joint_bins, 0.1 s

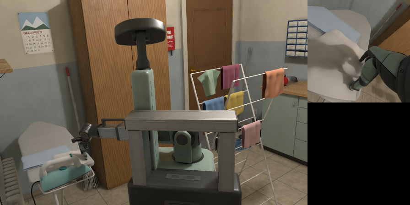R joints -82 86 102 102 -27 -58 48, 210 684 907, 1 1 -100, 74 67 1, 56, tips 15 -3 124, 15 94 125, 7 43 75, -10 41 66. Torso joints 644. Camera -1105 -122 1656, 93 23 -28, 22 -97 -7

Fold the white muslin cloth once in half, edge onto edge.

128 128 128 128 128 128 128 153 128 129 128 128 127 128 128 128 128 128 128 128 128
